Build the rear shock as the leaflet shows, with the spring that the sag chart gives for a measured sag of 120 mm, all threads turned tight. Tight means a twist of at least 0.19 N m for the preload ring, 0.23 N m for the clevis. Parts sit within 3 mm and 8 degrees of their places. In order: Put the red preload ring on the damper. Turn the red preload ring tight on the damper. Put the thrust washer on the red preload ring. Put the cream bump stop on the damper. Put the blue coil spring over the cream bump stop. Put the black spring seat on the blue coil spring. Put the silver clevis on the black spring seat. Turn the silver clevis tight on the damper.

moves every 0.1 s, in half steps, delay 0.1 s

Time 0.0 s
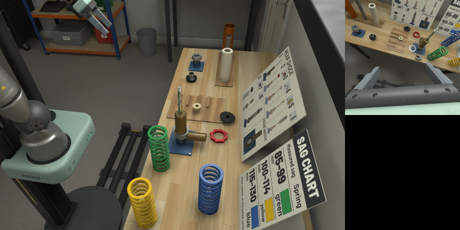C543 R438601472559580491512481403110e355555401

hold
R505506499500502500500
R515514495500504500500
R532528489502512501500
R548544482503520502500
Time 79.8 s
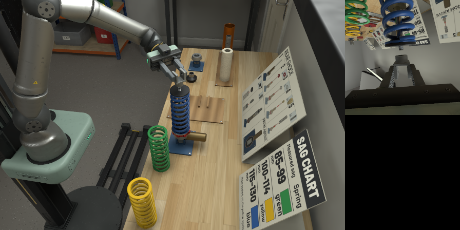C543 R502620421548518414587500549036e409562430

R501514498
R501514498
R500510500501500498500
R500508500
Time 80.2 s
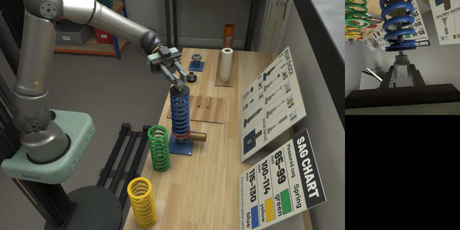C543 R502622421548518414587500549036e410562430

R500506500500502500500
R498502499500508500500
R499500497500514500500
R499500497500518500500
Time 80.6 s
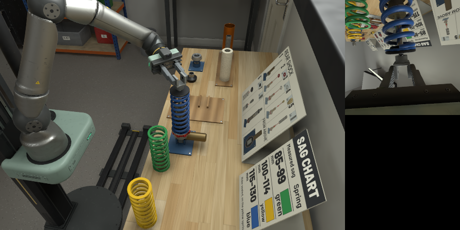C543 R502624421545518413589500546036e411563431

R499500497500518500500e527514505
R499498497500516500500
R499494497500510500500
R499490497500506500500
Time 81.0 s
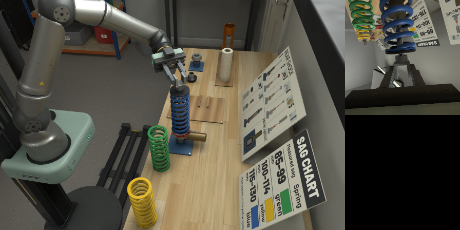C543 R502624421534518408594500534036e417566433

R499486497
R499486497498500499500
hold
hold
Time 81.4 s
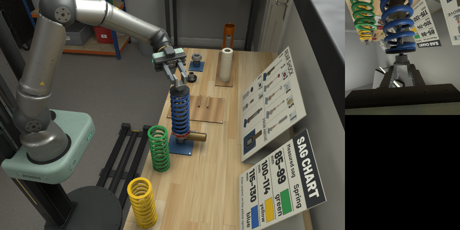C543 R502624421533519407594500533036e417566433

R498492499498500499500
R500496500500500500518
hold
hold
hold
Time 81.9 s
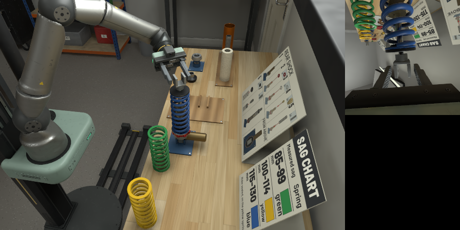C543 R502623421533519407594500533054e417566433

R500502500
R500502500506500501500
R501502498514500504500
R499502497524500507500
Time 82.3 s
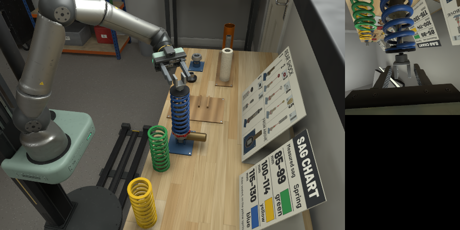C543 R502623421533521408594500533054e417566433

R500506496535500512500
R500506496544500517500
R501506498548500517500
R501506498551500517500
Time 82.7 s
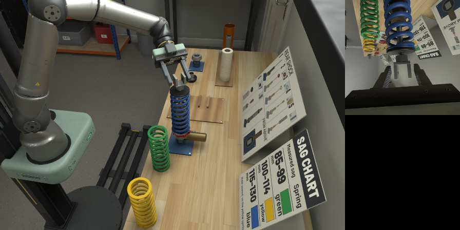C543 R502624420529546416594500533054e413563427

R500506500551500519500
R500506500551498519500
R501506503551494519500
R501506503549482520500
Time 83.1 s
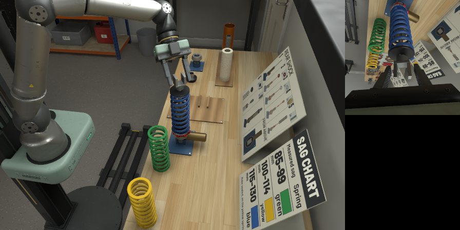C543 R502626420521578440594500534054e409560420

R502506504544466520500
R501504503534448521500
R500502504527432521500
R501502505522420522500
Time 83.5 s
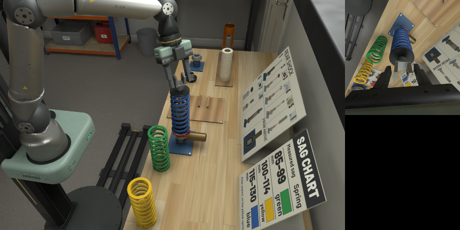C543 R502627421517595474583501556054e406558413

R500502504515414521500
R500504504509408520500
R498502503506404518500
R499504502501402517500
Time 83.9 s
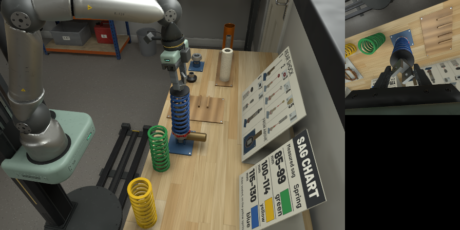C543 R502627422511599495531501595054e407559408

R499502502499400513500
R496502502498398511500
R497502501497398505500
R500502500498396503500
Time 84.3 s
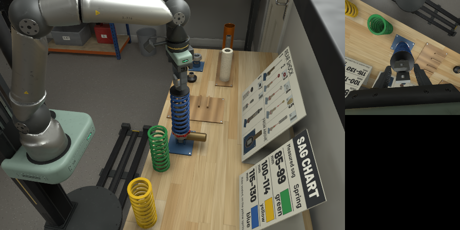C543 R501628423501600500457500590054e412561405

R498500499499396502500e507504481
R498500499500396500500
R498502499500398500500
R500502500500408500500
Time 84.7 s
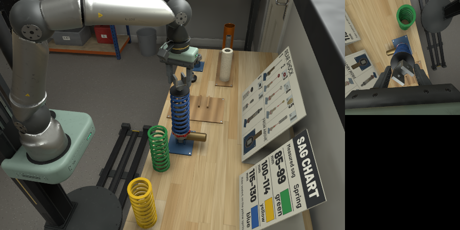C543 R501628423500600500405500532054e414562401

R500502500500422500500
R500500500498444499500
R501500498500466500500
R500500500501484498500
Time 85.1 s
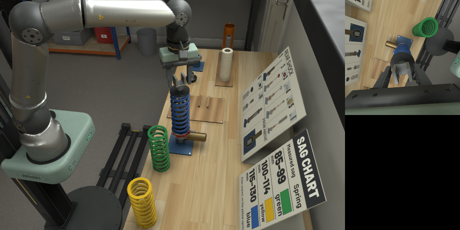C543 R501628423500600499404500474054e414562399

R500500500
R499500502500500500500
hold
R500500500500500500466
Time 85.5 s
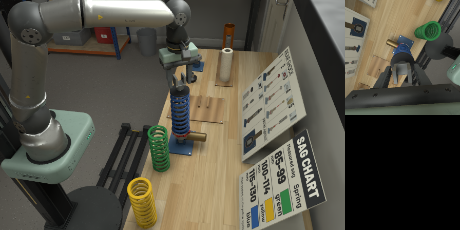C543 R501628423500600500406500467054e414562399

hold
hold
hold
R500500500500506500500
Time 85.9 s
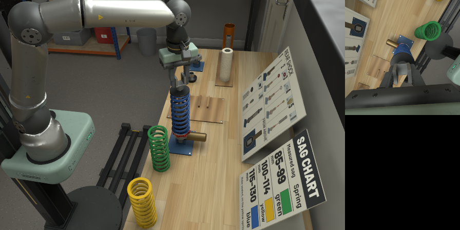C543 R501628423500600500406500467036e414562399

R500500500500538500500
R500500500500574500500
R500500500500598500500
R500500500500610500500
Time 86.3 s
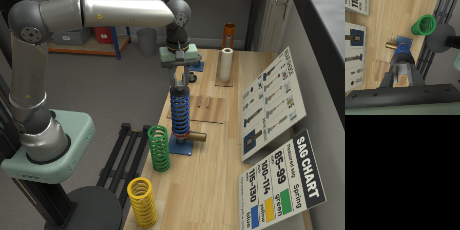C543 R501628423500600500400500495036e414562400

R500500500500616500500
R500500500502616501500
R500500500502616501500
R500500500500618500500
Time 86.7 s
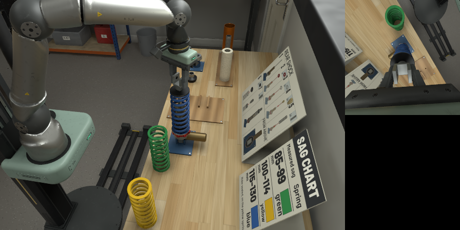C543 R501628423500600500432500573036e413561404

R500500500500618500500
R500500500500618500500
R501500498500616500500
R501500498501616498500
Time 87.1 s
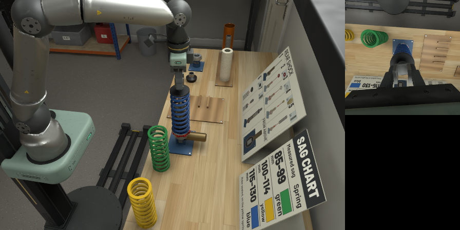C543 R501629423500600500515500599036e413561407

R501500498501618498500
R500500500500618500500
R501500498500616500500e498500503
R501500498501616498500
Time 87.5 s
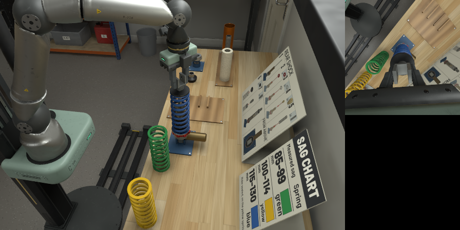C543 R501629423499600500586501550036e412561410

R501498498501618498500
R501498498500618500500
R501498498500618500500
R501498498501614498500
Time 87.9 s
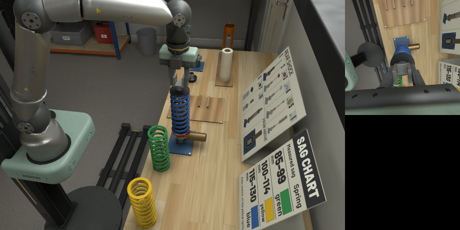C543 R501629423499600500593501464036e412561412

R501498498501604498500
R501498498500588500518
R501498498500552500500
hold
